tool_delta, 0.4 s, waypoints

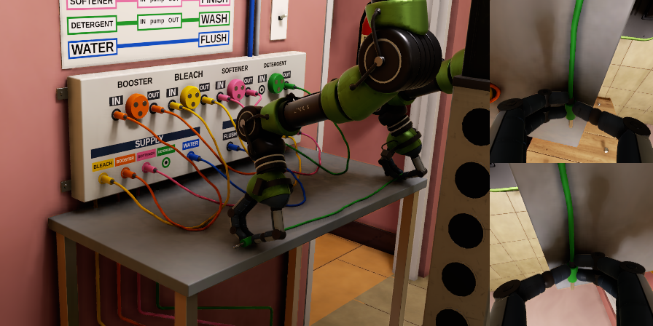R 429 521 1648, 12 94 31, -75 -12 65, 4, tips 0 -9 126, 12 11 130, -12 13 131. L 29 523 1197, -30 94 -15, 74 13 -66, 4, tips 0 10 125, 12 -11 129, -12 -12 131. Base. Camera 530, 1 29 96, 100 -4 0

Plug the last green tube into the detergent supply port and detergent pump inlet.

R499528445493502486496t500513492i500487493m500485491 L494472448509502513496t500488493i500512493m500515491 B500500500
